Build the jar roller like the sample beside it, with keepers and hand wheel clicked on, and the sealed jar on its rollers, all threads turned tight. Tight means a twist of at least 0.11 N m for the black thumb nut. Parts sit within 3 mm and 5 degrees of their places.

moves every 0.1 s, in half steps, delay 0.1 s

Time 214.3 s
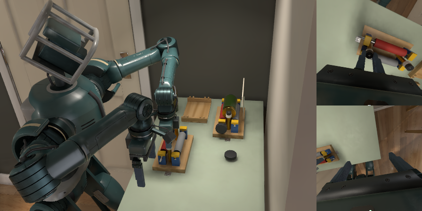C533 R477679438500600500477500403110e426629384 L493717514500600500513500599020e498651588

R505506507501506503500 L499500502500500500510
R514512517502514505460 L499496502
R529524534502528508460 L500484504
R540534549505540512460 L501472510
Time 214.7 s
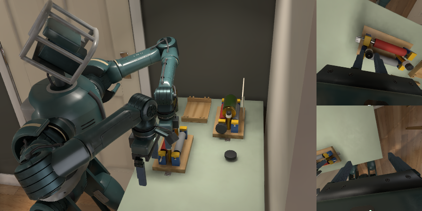C533 R480681442496600501466500406097e431628387 L492716515500600500513500599030e497650589

R549542561508550515466 L505464537
R556548569511554517500e574502549 L509464568
R558550574513556514500e569510549 L511480590
R559548575514558512500e562518545 L512496600
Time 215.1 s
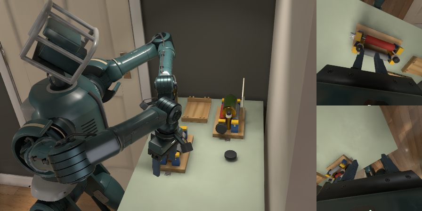C533 R490690454487599510437499423065e443628395 L494709525501600500513500599030e493648597

R560548573517558511500e555524541 L513504602
R563548573519558510500e550528538 L512506604
R563548573519558508500 L512506600
R565548574520558504500 L511506593
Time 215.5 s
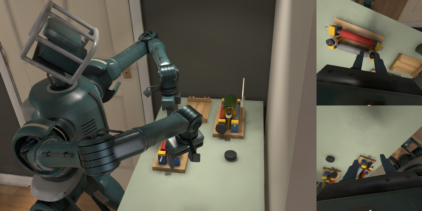C533 R503700470486595528410499457063e456633404 L496710547501600499512500599030e478653618

R565548574521558502500 L508504570
R568546573522558501500 L505502546
R569546571522558498500 L505500521
R569546569522558496500e530522541 L502500505
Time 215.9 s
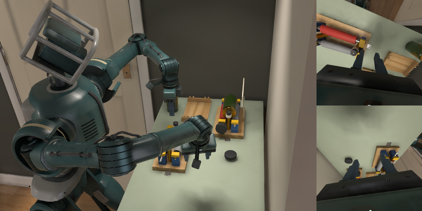C533 R518711486499589546400499499063e464641412 L498711561501600500512500599030e464658628

R571546570522558494500 L500500500
R572544568521558491500
R573544567519558490500
R571544566518556487500
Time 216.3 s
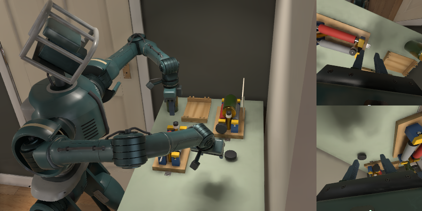C533 R533721501524581554409499542063e471645422 L498711561501600500512500599030e464658628

R565544560517552486500
R556540548512544486500
R539528533508530489500
R523518517504518493500
